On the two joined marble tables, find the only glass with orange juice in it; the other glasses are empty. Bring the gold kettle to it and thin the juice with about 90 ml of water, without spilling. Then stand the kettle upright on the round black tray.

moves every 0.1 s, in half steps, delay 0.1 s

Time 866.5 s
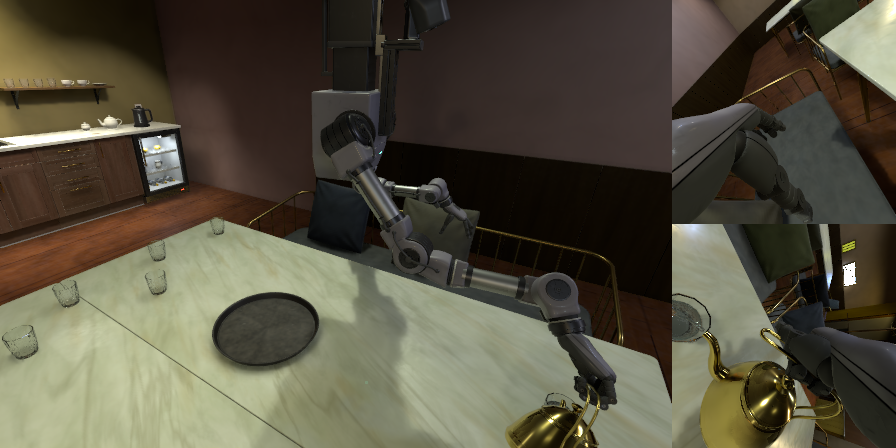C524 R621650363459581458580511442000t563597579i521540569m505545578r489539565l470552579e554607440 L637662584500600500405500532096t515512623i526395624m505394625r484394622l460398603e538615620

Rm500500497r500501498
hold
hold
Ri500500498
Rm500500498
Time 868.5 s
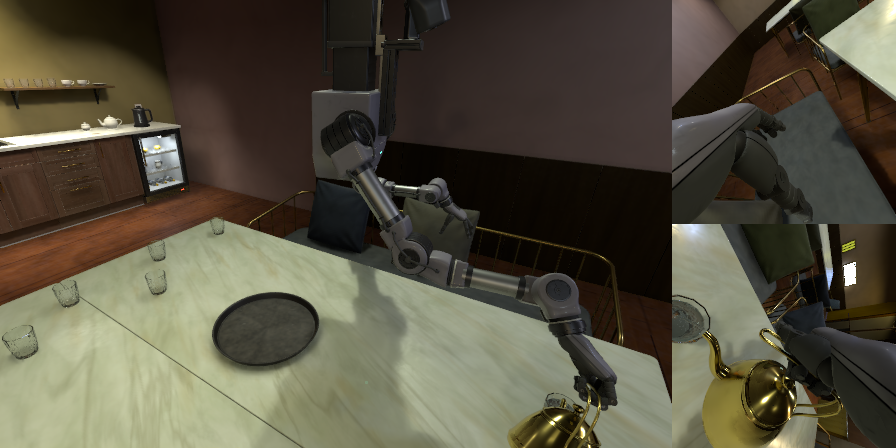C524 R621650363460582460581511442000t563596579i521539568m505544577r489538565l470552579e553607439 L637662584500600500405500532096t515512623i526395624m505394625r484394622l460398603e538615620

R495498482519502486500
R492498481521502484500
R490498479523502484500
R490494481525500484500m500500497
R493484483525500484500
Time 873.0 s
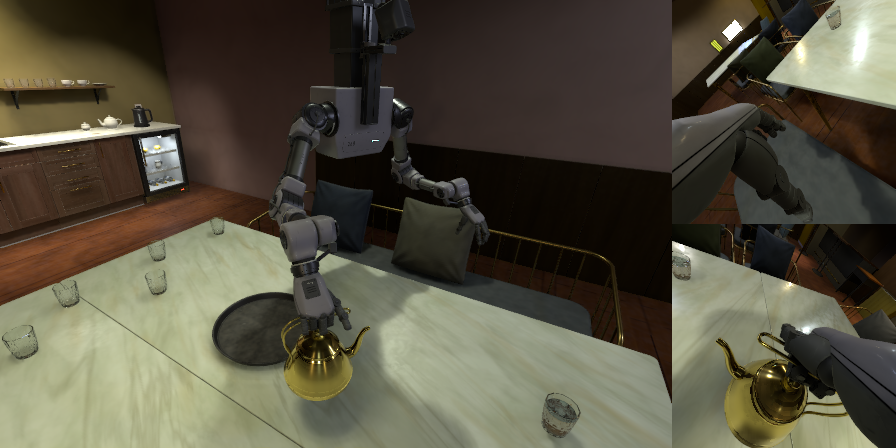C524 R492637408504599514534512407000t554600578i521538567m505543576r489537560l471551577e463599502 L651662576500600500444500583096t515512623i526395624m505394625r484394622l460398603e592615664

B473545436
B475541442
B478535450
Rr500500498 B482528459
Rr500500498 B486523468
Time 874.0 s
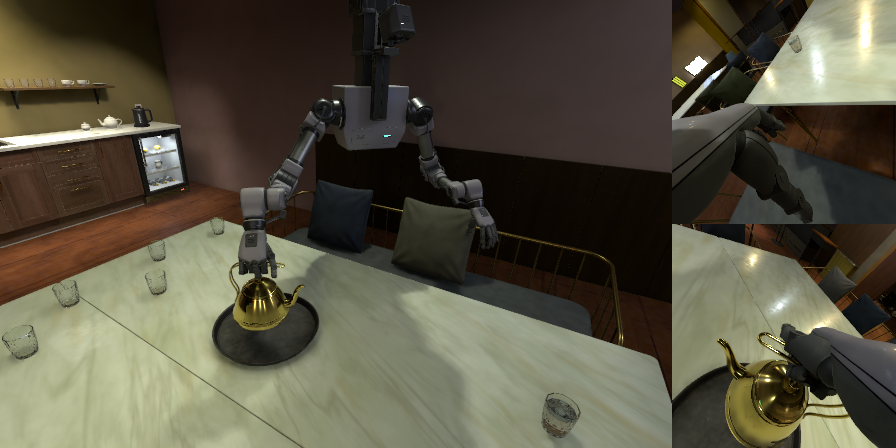C524 R453637459508599512504512401000t554600578i521538566m505543576r489537558l471551577e454599556 L655662569500600500472500596096t515512623i526395624m505394625r484394622l460398603e627615671

Ri500500498
hold
hold
hold
Rm500500497r500500498
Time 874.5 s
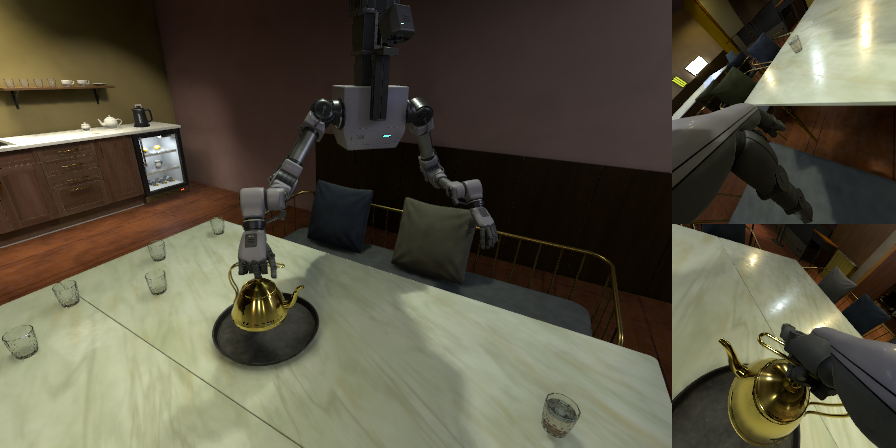C524 R452637458508599513504512401000t554600578i521537566m505543576r489536558l471551577e454599556 L655662569500600500472500596096t515512623i526395624m505394625r484394622l460398603e627615671

Ri500501498
hold
hold
hold
Rr500500498
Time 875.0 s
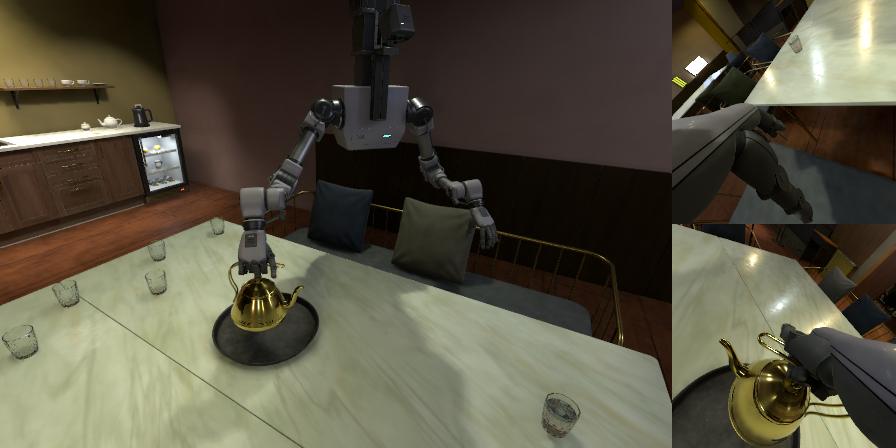C524 R452637458508599513504512401000t554600578i521537565m505542575r489536557l471551577e454599556 L655662569500600500472500596096t515512623i526395624m505394625r484394622l460398603e627615671

hold
Ri500500498
hold
hold
Rr500500498
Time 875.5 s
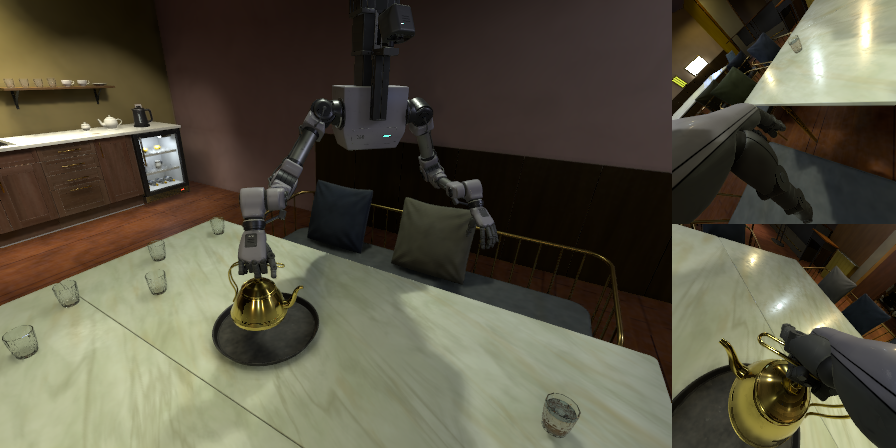C524 R452637458507599513504512401000t554600578i521537565m505542575r489536556l471551577e454599556 L655662569500600500472500596096t515512623i526395624m505394625r484394622l460398603e627615671

Ri500501498m500500497
R496492498
R498496502
R501504508498498500500
R499514518r500500498
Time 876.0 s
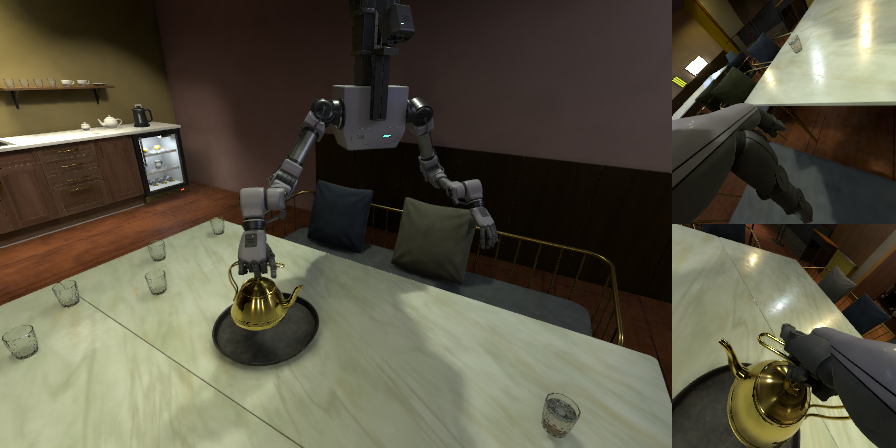C524 R452637459507599513504512401000t554600578i521537564m505542574r489536555l471551577e454599557 L655662569500600500472500596096t515512623i526395624m505394625r484394622l460398603e627615671

R496522530498496500500
R495532541498496498500i500500498
R497540544498496498500
R499546544498494498500
R499548540496494498500
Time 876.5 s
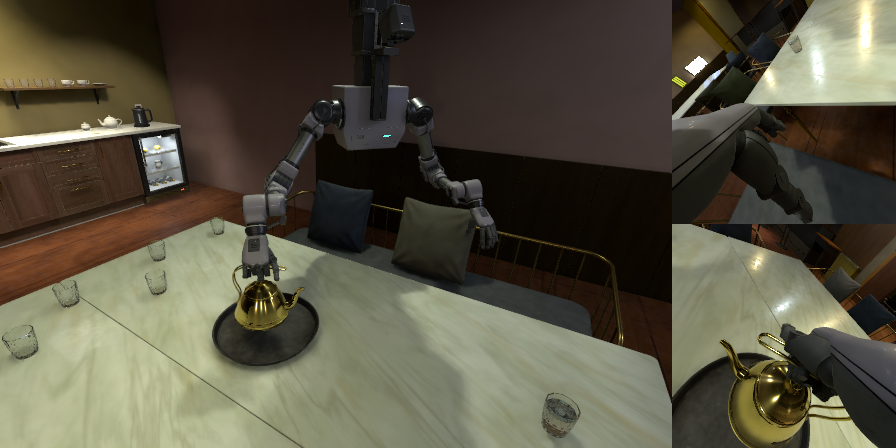C524 R452646468508599512507511401000t554600578i521536564m505541574r489535554l471551577e448604567 L655662569500600500472500596096t515512623i526395624m505394625r484394622l460398603e627615671

R497548532498496498500i500501498
R496544524498498498500
R499538512
R500532506m500500498r500501499
R500524500
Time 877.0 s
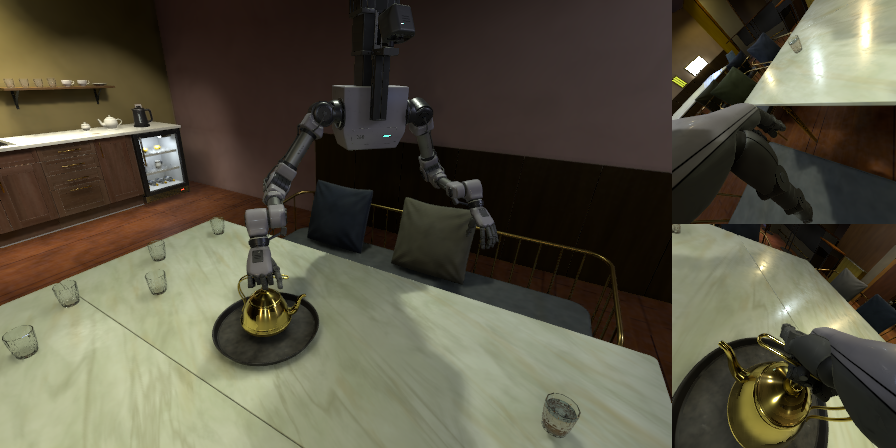C524 R452661477510599510511509401000t554600578i521536563m505541574r489535554l471551577e445607577 L655662569500600500472500596096t515512623i526395624m505394625r484394622l460398603e627615671

R498514498r500500498
R496508496m500500497
R498502496i500500497
R500500498r500501499
hold
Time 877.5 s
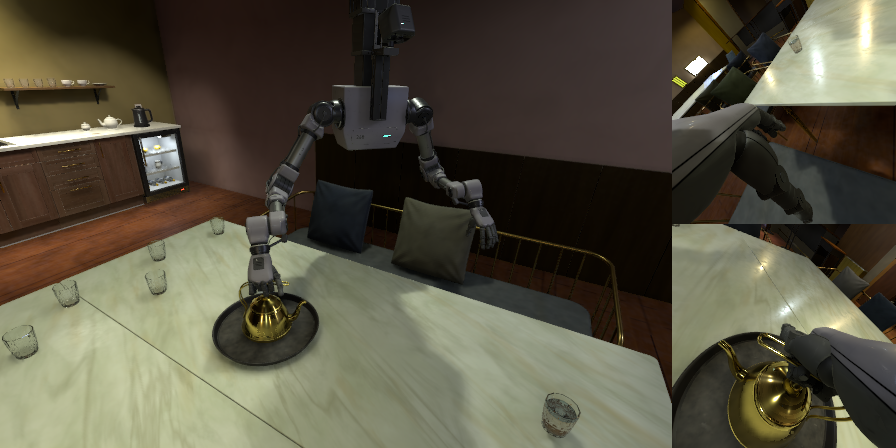C524 R452667477510599511511509401000t554600578i521536563m505541573r489535553l471551577e447609577 L655662569500600500472500596096t515512623i526395624m505394625r484394622l460398603e627615671

hold
hold
R500494496
hold
hold
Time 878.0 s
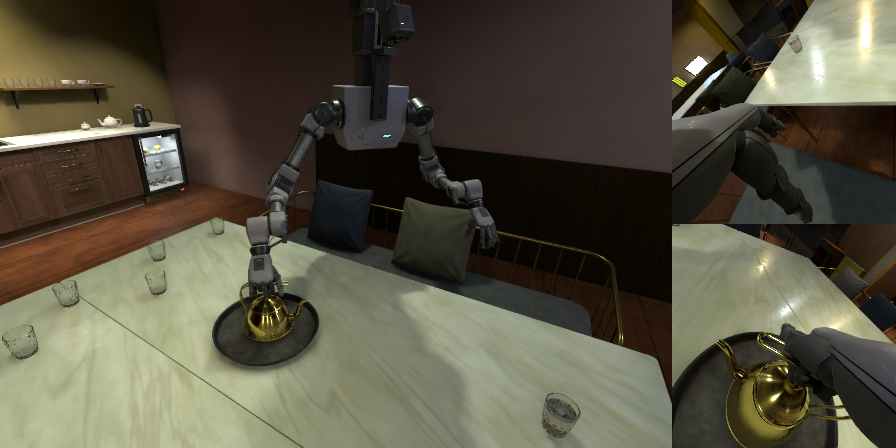C524 R452667477510599510511509401000t554600578i521535562m505541573r489536553l471551577e448609577 L655662569500600500472500596096t515512623i526395624m505394625r484394622l460398603e627615671

hold
hold
hold
R500496498
R500500498
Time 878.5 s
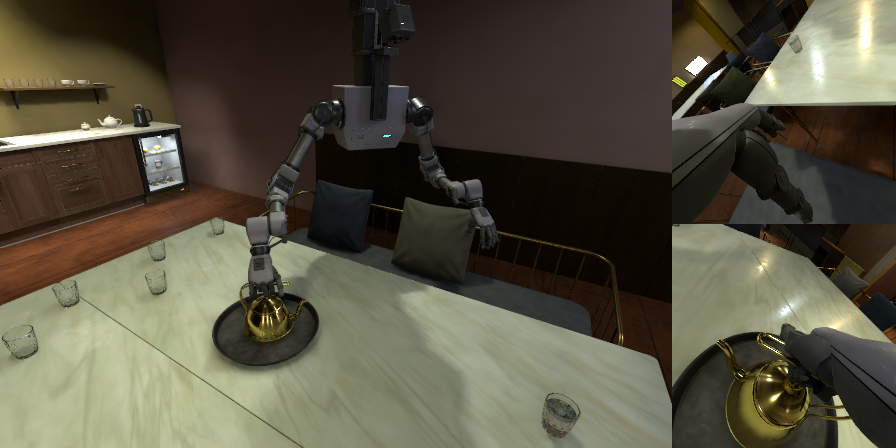C524 R452667477510599510511509401000t554600578i521535562m505540573r489536553l471551577e448609577 L655662569500600500472500596096t515512623i526395624m505394625r484394622l460398603e627615671

R498502498
R500492498m500500498r500501499
hold
R498494498
hold
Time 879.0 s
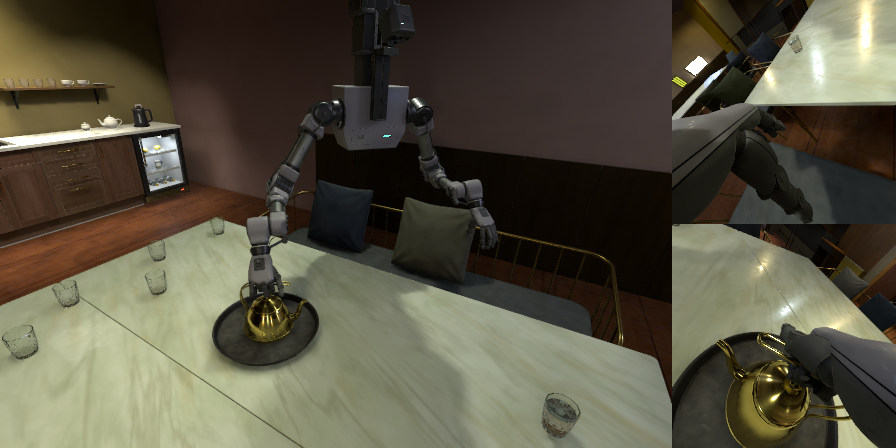C524 R452667477510599510511509401000t554600578i521535562m505540572r489536552l471551577e448609577 L655662569500600500472500596096t515512623i526395624m505394625r484394622l460398603e627615671

hold
hold
hold
hold
hold
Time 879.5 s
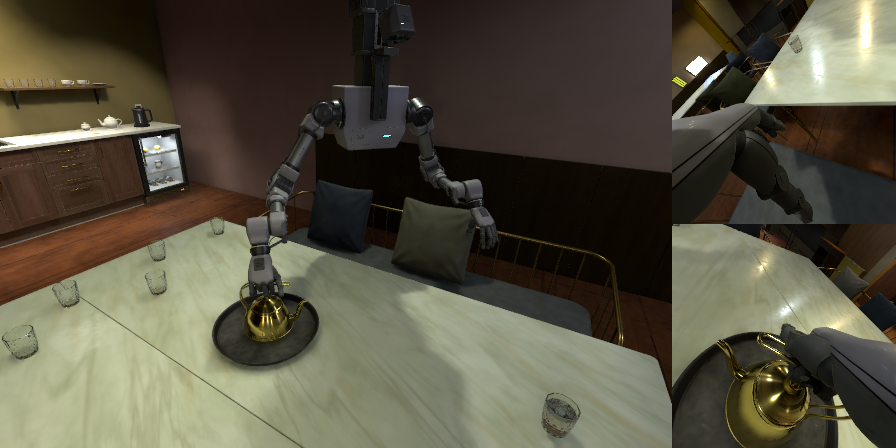C524 R452667477510599510511509401000t554600578i521535562m505540572r489536552l471551577e448609577 L655662569500600500472500596096t515512623i526395624m505394625r484394622l460398603e627615671

hold
hold
R500500498i500501499m500500499r500500501
Rt503499501i500506514m500505512r500501517l499504505
R500498498t507498501i501523536m500526532r499516541l498510510
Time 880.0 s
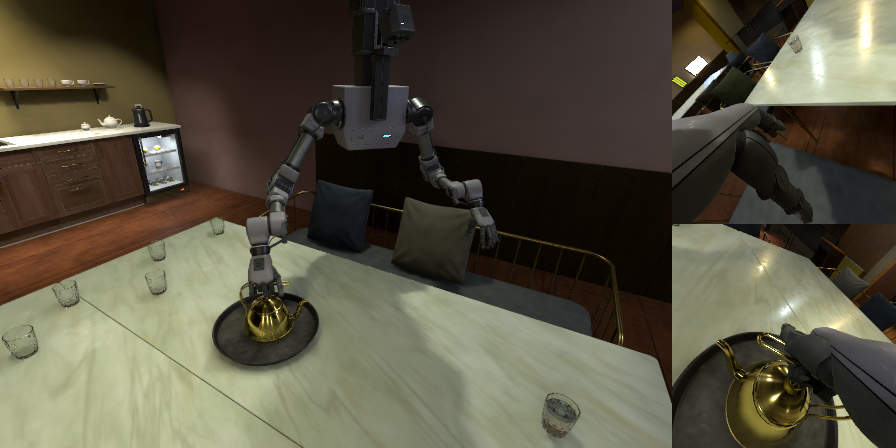C524 R452667477510599510511509401000t554600578i521535561m505540572r489536552l471551577e448609577 L655662569500600500472500596096t515512623i526395624m505394625r484394622l460398603e627615671

Rt510496502i503539537m500542536r497539548l498512510
Ri503539525m500537523r497541533l498512508
Ri502523509m500523509r498523511l498508504
Ri501510503m500509502r499511503
Rm500502500r500504501
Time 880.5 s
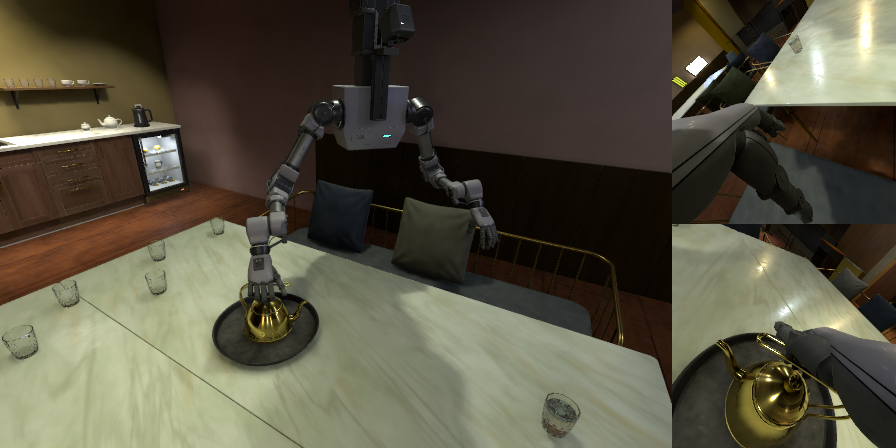C524 R452667476510599510511509401000t564596580i524577604m505583611r486574605l468566591e448609576 L655662569500600500472500596096t515512623i526395624m505394625r484394622l460398603e627615671

hold
R500500496m500499500
R501496490
R501488486
R501478484
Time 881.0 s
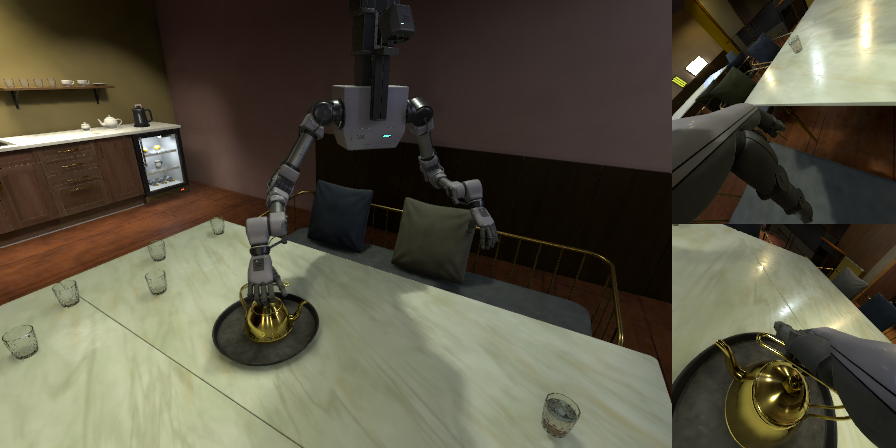C524 R452667476510599510511509401000t565596580i524581605m505584611r486578606l467568591e448609575 L655662569500600500472500596096t515512623i526395624m505394625r484394622l460398603e627615671

R499458484
R499436486
R497416488
R497406490
R497402492
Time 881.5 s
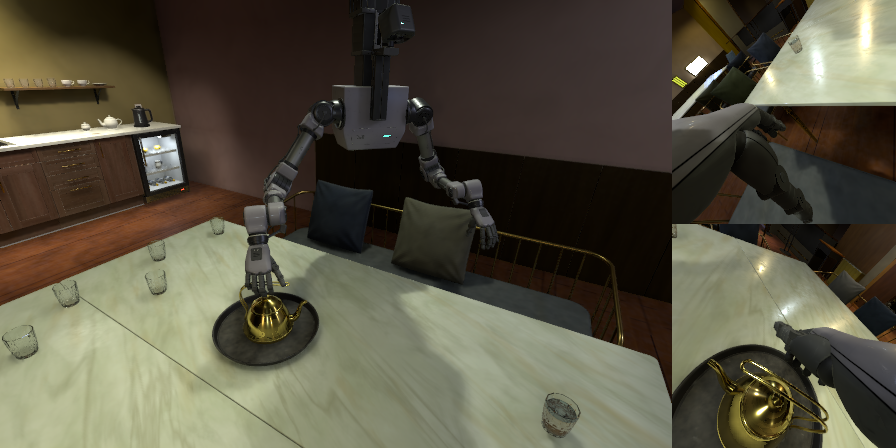C524 R452655472510599510511509401000t565596580i524581605m505584611r486578606l467568591e445605572 L655662569500600500472500596096t515512623i526395624m505394625r484394622l460398603e627615671

R497404492
R497426492
R500450494
R500476498
hold
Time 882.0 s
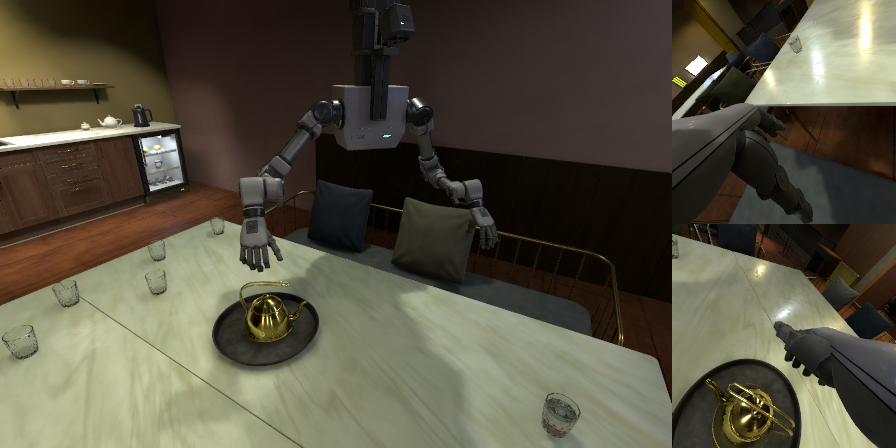C524 R452632470510599510510509401000t565596580i524581605m505584611r486578606l467568591e438598569 L655662569500600500472500596096t515512623i526395624m505394625r484394622l460398603e627615671

hold
R500500500
hold
hold
R500502502
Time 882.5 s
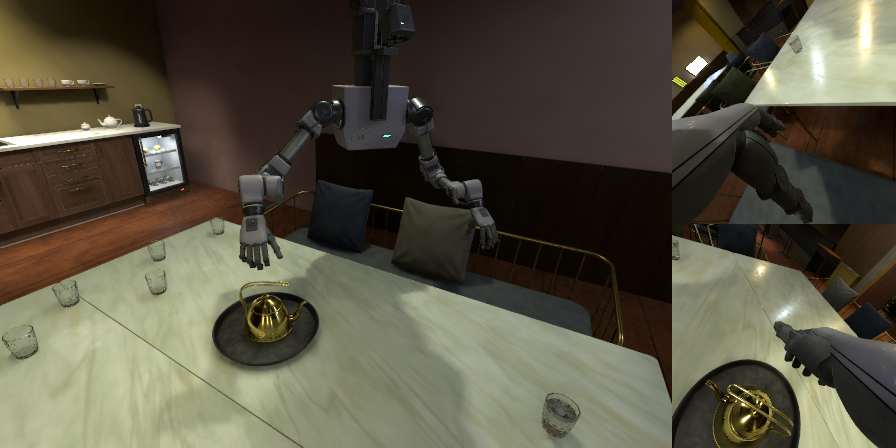C524 R452630470510599510511509401000t565596580i524581605m505584611r486578606l467568591e438597569 L655662569500600500472500596096t515512623i526395624m505394625r484394622l460398603e627615671

hold
hold
hold
hold
hold
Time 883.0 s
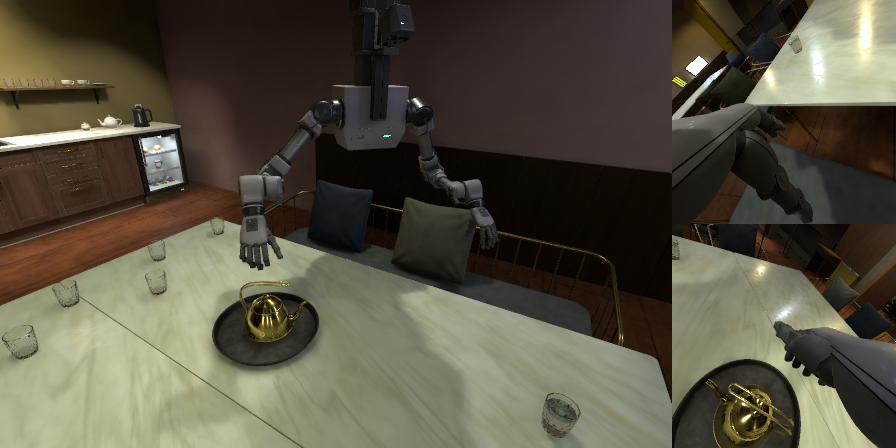C524 R452630470510599510511509401000t565596580i524581605m505584611r486578606l467568591e438597569 L655662569500600500472500596096t515512623i526395624m505394625r484394622l460398603e627615671

hold
hold
hold
hold
hold
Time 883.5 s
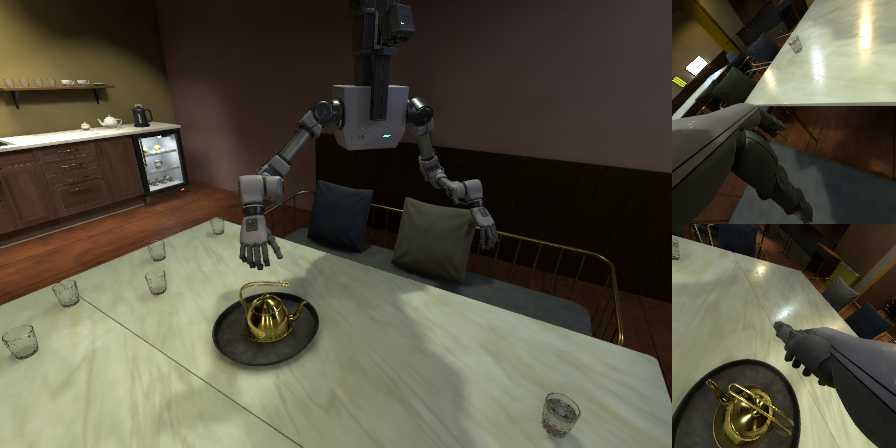C524 R452630470510599510511509401000t565596580i524581605m505584611r486578606l467568591e438597569 L655662569500600500472500596096t515512623i526395624m505394625r484394622l460398603e627615671

hold
hold
hold
hold
hold
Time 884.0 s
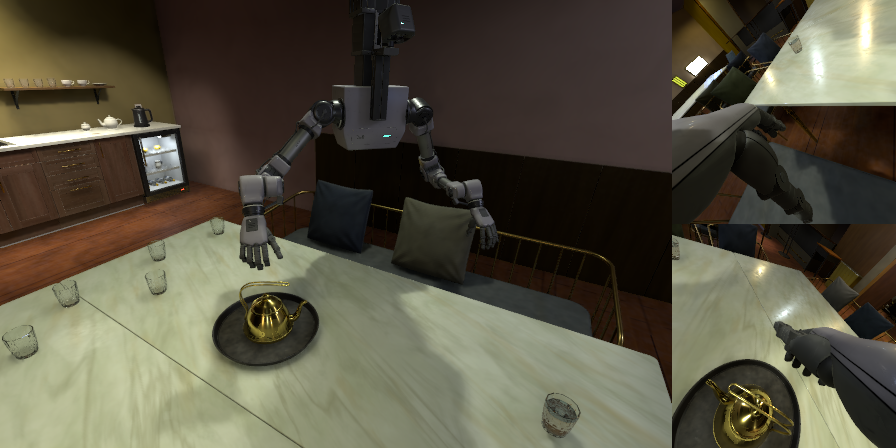C524 R452630470510599510511509401000t565596580i524581605m505584611r486578606l467568591e438597569 L655662569500600500472500596096t515512623i526395624m505394625r484394622l460398603e627615671

hold
hold
hold
hold
hold
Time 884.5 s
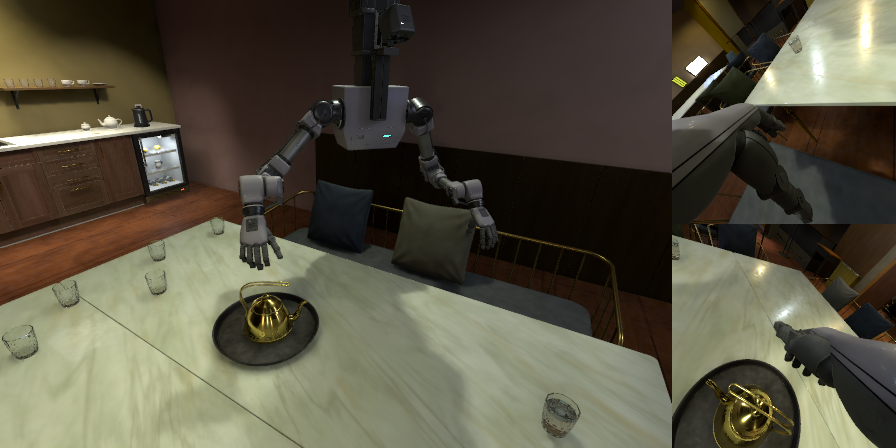C524 R452630470510599510511509401000t565596580i524581605m505584611r486578606l467568591e438597569 L655662569500600500472500596096t515512623i526395624m505394625r484394622l460398603e627615671

hold
hold
hold
hold
hold
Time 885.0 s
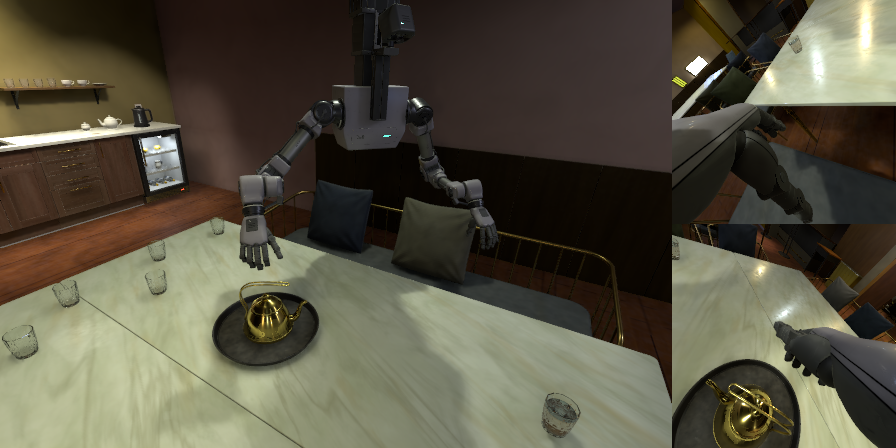C524 R452631470510599510511509401000t565596580i524581605m505584611r486578606l467568591e438597569 L655662569500600500472500596096t515512623i526395624m505394625r484394622l460398603e627615671

hold
hold
hold
hold
hold
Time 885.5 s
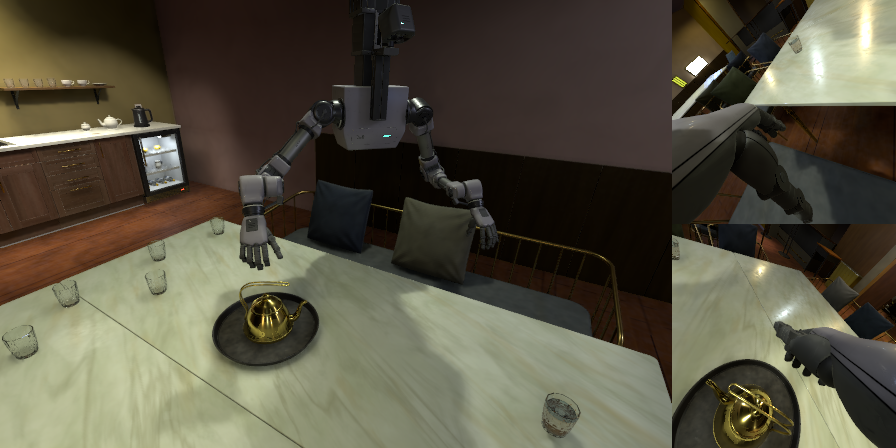C524 R452630470510599510511509401000t565596580i524581605m505584611r486578606l467568591e438597569 L655662569500600500472500596096t515512623i526395624m505394625r484394622l460398603e627615671

done
